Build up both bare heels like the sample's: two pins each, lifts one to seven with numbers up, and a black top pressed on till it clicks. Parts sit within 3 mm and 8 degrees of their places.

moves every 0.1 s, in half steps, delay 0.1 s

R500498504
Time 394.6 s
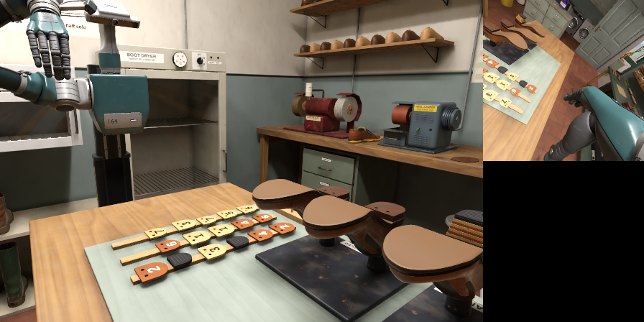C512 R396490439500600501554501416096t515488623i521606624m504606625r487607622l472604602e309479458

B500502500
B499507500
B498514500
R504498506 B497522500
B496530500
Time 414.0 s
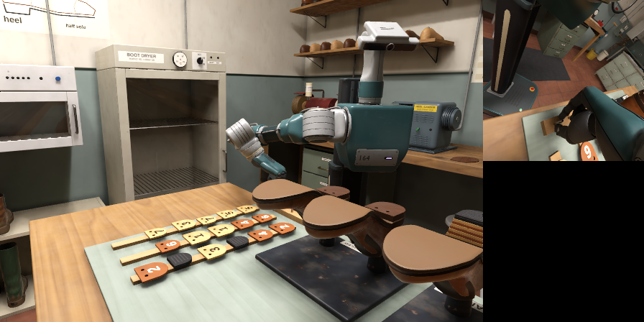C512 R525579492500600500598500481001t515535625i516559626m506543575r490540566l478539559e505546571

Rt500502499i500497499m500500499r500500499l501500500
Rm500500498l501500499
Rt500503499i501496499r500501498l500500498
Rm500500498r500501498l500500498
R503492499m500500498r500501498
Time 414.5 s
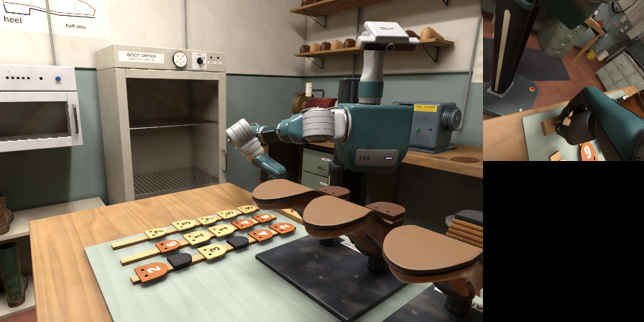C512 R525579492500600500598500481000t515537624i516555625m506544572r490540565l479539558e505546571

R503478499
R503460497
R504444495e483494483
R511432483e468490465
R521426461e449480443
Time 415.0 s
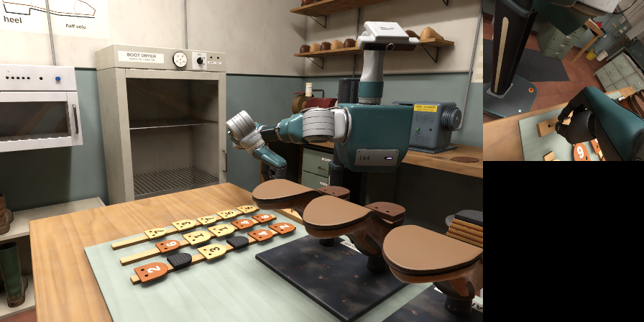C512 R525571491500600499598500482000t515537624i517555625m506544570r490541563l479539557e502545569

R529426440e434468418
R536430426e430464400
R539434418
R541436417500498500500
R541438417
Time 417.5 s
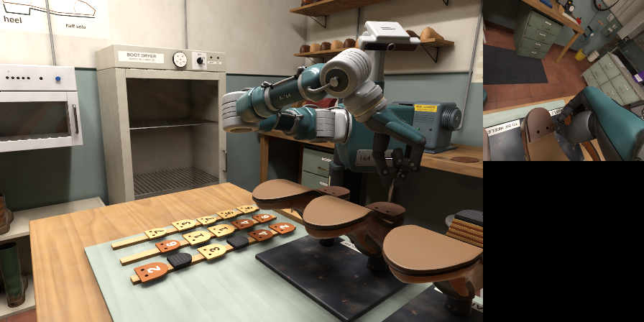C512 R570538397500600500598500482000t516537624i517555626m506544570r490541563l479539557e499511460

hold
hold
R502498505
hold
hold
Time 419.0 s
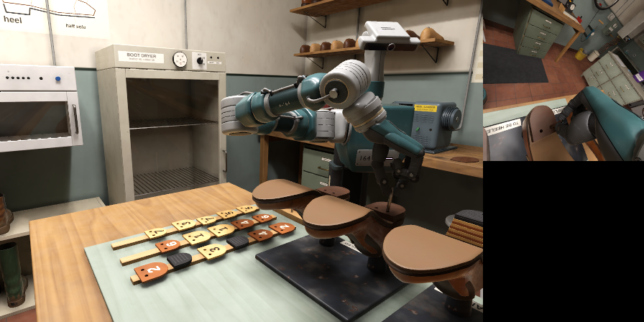C512 R570543397500600500598500482000t515537624i517555625m506544570r490541563l479539557e498514460

hold
R503498503
hold
hold
hold
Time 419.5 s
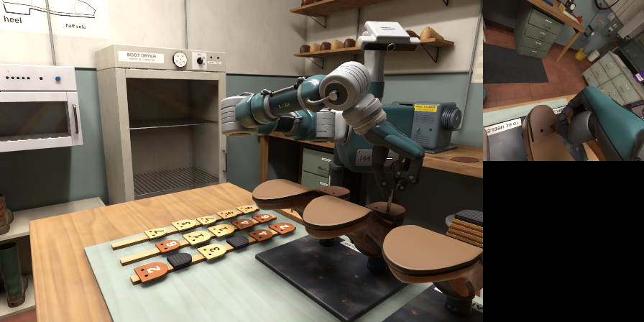C512 R570544397500600500598500482000t515537624i517555625m506544570r490541563l479539557e498514460

R499506504
R496512505
R497510503
R499504502
hold
hold
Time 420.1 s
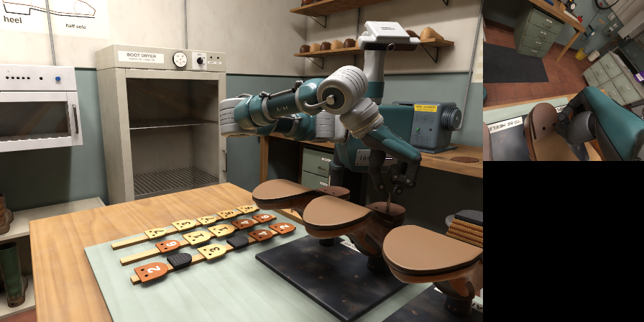C512 R569546397500600500598500483000t515537624i517555625m506544570r490541563l479539557e497515461

Rt501502500i500498499
Rt500501500i500499500
Rt500499500i500501500
Ri500502500
Rt500498500i500502500
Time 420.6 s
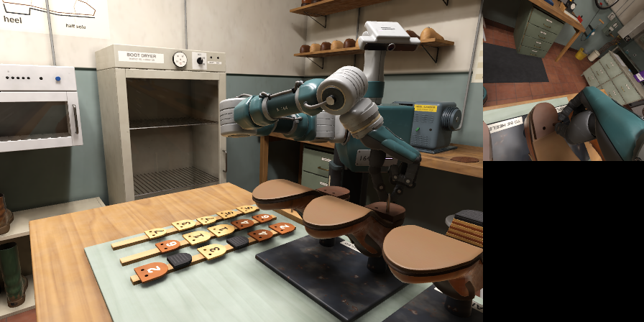C512 R569546397500600500598500482000t515536624i516555626m506544570r490541563l479539557e497515461

Rt500497500i500503500
Rt500497500i499505500m500500501r500500501l500500501
Rm500500502r500500502
Rm500500502l500500502
Rm500500502r500500502
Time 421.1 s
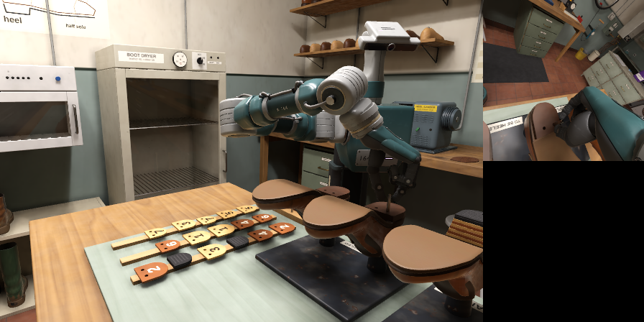C512 R569546397500600500598500482004t515533624i516560625m506544571r490541564l479539558e497515461

R503496503t500499500m500500502r500499501
R503476503r500499501
R501458509
R486458538
R470472570e463492554
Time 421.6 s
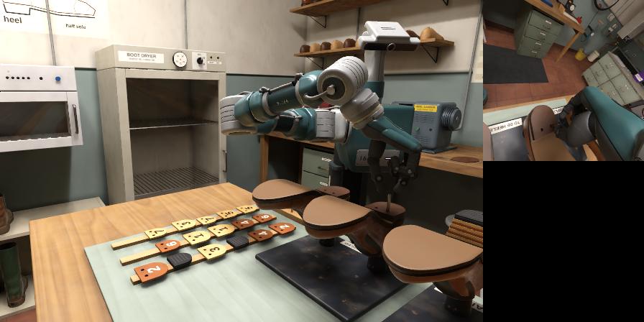C512 R569541398500600500598500483006t515532624i516561625m506544574r490540566l478539559e498513461

R457486593
R454494602
R453500604
R455500605
R455500605
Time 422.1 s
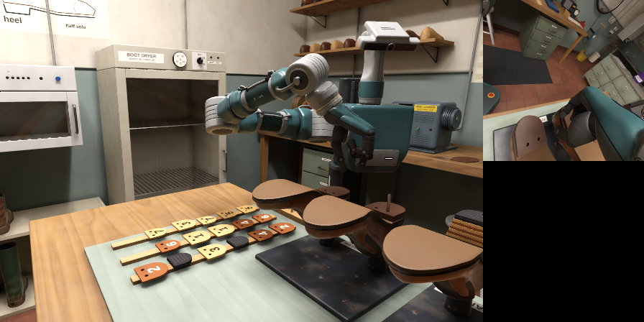C512 R557538423500600499598500482006t515532624i516561625m506544574r490540566l478539559e486515481

R452500606
R452504606
R455510605
R456522603
R457536599e508542629
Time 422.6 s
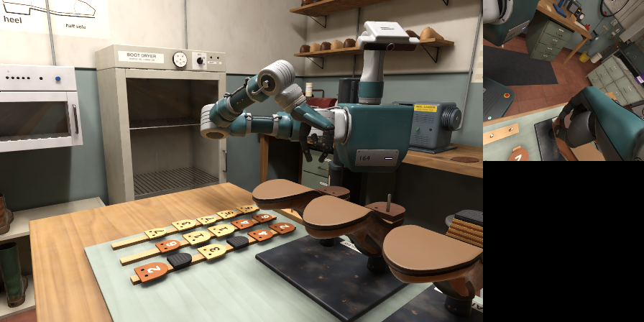C512 R544540451500600499598500482006t515532624i516561625m506544574r490540566l478539559e479523509

R461550594e519548628
R463560589e530550626
R467568584
R469574578
R477578562
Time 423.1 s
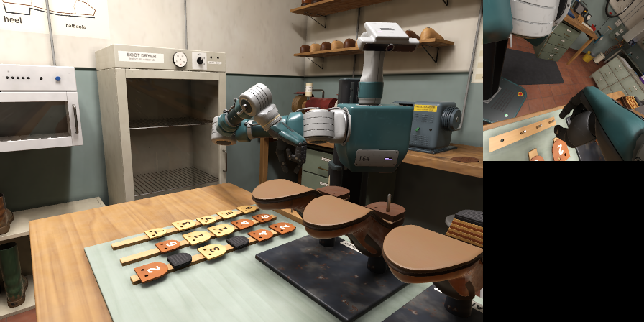C512 R534555475500600499598499482006t515532624i516561625m506544574r490540566l478539559e485535543

R483578545e549526580
R492568523e533518549
R495552507e518508526
R500530500501502503500
hold
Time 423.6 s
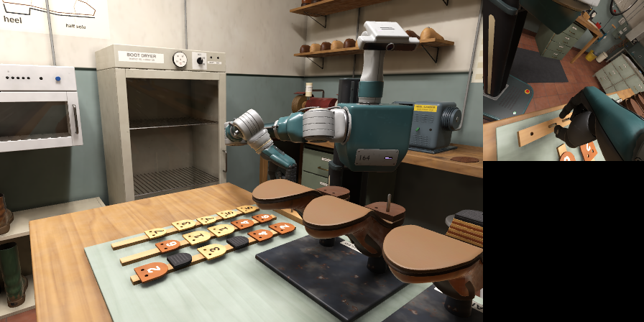C512 R531572484501600500598499482006t515532624i516561625m506544574r490540566l478539559e495540561

hold
hold
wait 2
R502500494
hold
hold
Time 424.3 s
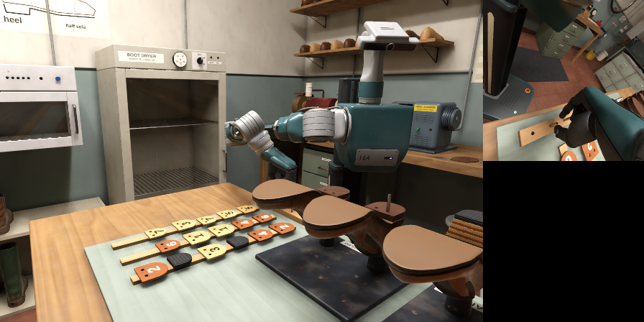C512 R531572483500600500598500482006t515532624i516561625m506544574r490540566l479539559e495540561

hold
R503516499
R503530499
R503530499
R503522499
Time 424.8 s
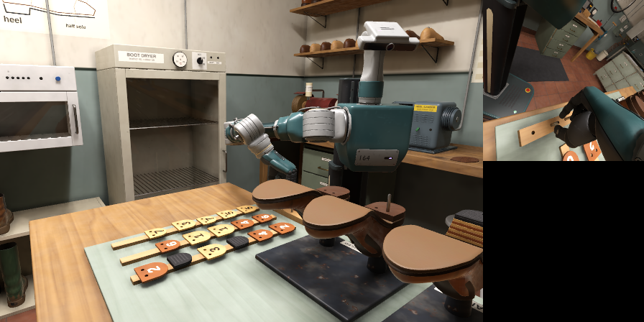C512 R531576483500600500598500482006t515532624i516561625m506544574r490540566l479539559e495539562

R503512499
hold
hold
Rt500502500i500497500
Rt500504500i500495500
hold
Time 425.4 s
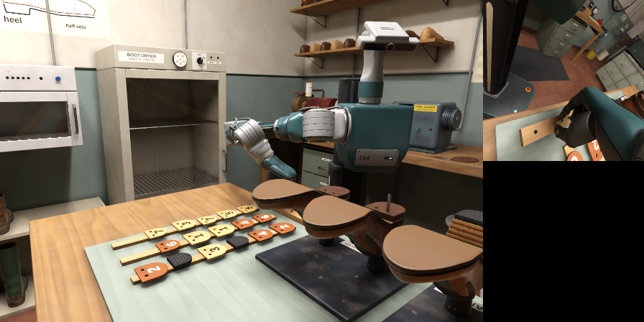C512 R531579483500600500598500482004t515533624i516560626m506544574r490540566l478539559e495539562

Rt500503500
Rt499500500i500498499
Rt500501500i501497499m500500499r500500499l500500499
Ri500501500m500500501r499500500l500500501
Rt500502500i500499500m500500499r500500499l501500500
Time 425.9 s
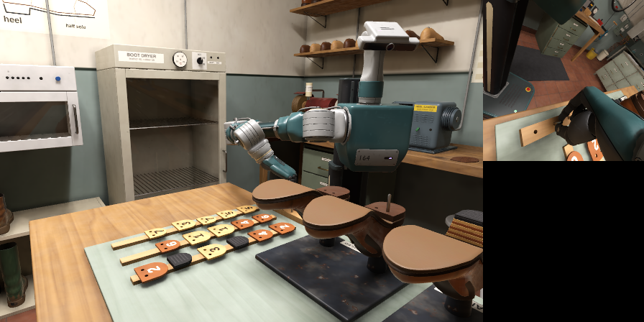C512 R531579483500600500598500482000t515536624i516555625m506544574r490540565l478539559e495539562

Rm500500498r500501498l501500499
Ri500498500m500500497l500500498
R502498501t500502499i500498499
R502486501i500497499r500500499l500500499
R503470499m500500499e498508495
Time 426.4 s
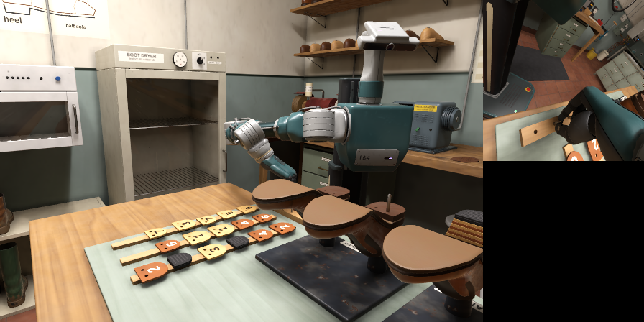C512 R531578483500600500598500482000t515537624i516555625m506544571r490541563l478539558e496539562

R503452497i500498500r500500499
R505438493
R510428478l500500499
R517420459
R523420443e449478408
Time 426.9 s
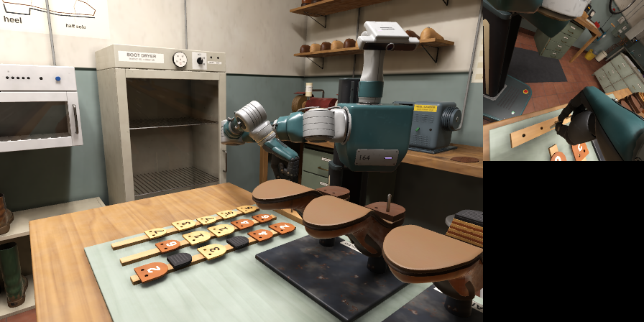C512 R532563480499600500598501482000t515537624i516555625m506544570r490541563l479539557e492538557

R529422432
R531426426
R533430423
R537440418499500497500
R541452413
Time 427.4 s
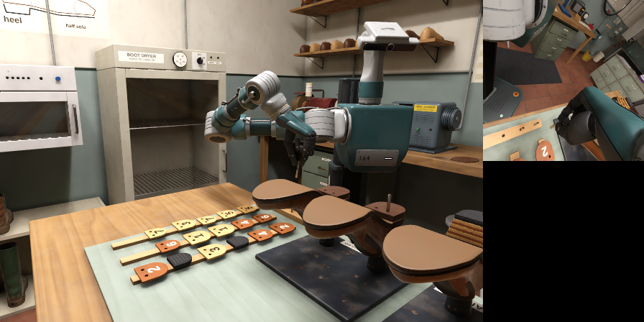C512 R539543461499600500598501482000t515537624i516555625m506544570r490541562l478539556e480529528

R543468407
R545482406
R546492404
R546498404e520470405
R546500404e524474411
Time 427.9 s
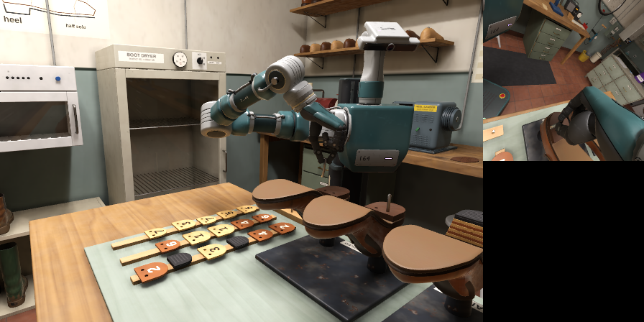C512 R551537435500600501598500482000t515537624i516555625m506544570r490541562l478539556e480520498

R547500407e530478413
R544502410e535482417
R543502413e536484426
R536502426
R531502439
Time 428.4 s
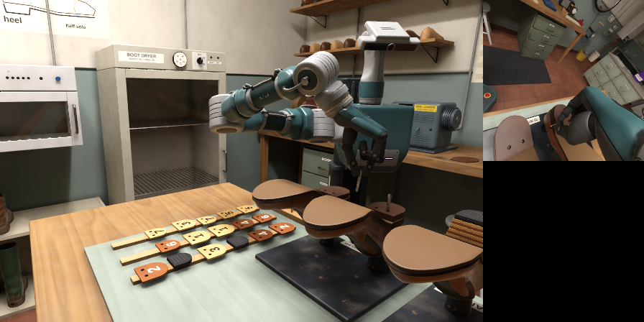C512 R561538413500600500598500482000t515537624i516555625m506544570r490541562l478539556e489514474

R522506457
R514510473
R508508490
hold
hold
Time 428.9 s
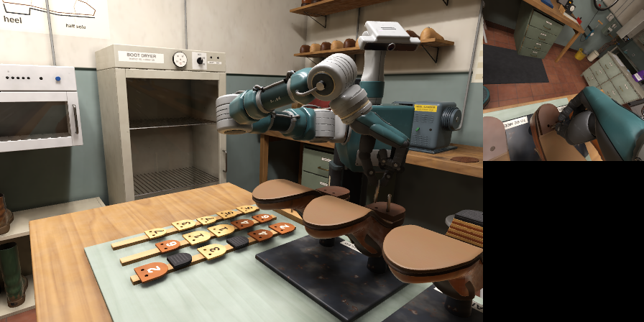C512 R566540402500600500598500482000t515537624i516555625m506544570r490541562l478539556e495513465

R502498501
hold
R504500501
R508506503
R512514502
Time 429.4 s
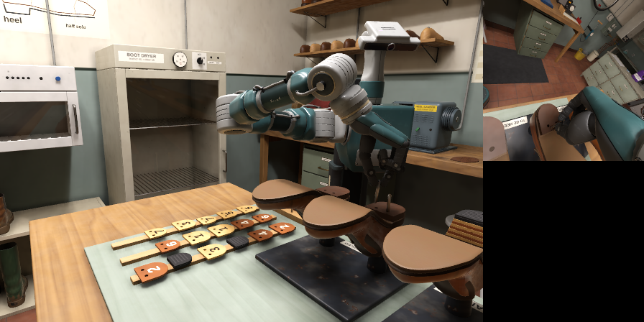C512 R566540402500600500598500482000t515537624i516555625m506544570r490541562l478539556e495513465

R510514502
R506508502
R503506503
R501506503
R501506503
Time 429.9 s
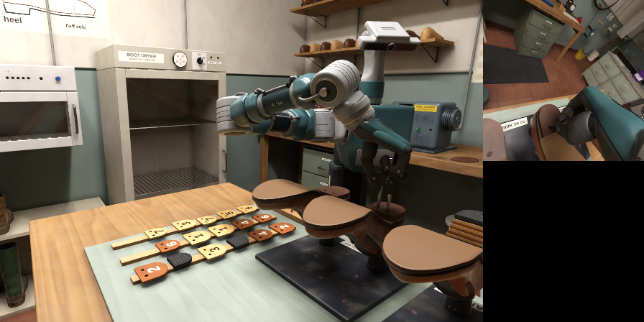C512 R567543402500600500598500482000t515537624i516555625m506544570r490541562l478539556e495514465

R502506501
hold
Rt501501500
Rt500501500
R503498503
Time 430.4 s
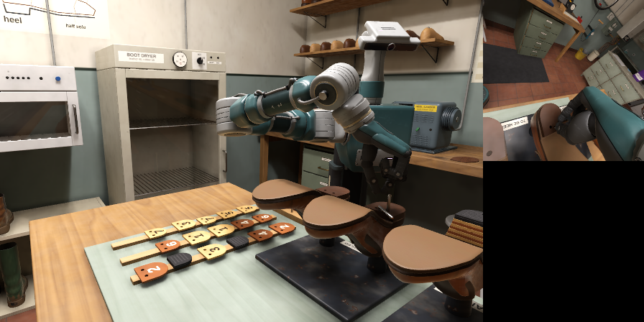C512 R567544402500600500598500482000t515538623i516553625m506544570r490541562l478539556e495515465

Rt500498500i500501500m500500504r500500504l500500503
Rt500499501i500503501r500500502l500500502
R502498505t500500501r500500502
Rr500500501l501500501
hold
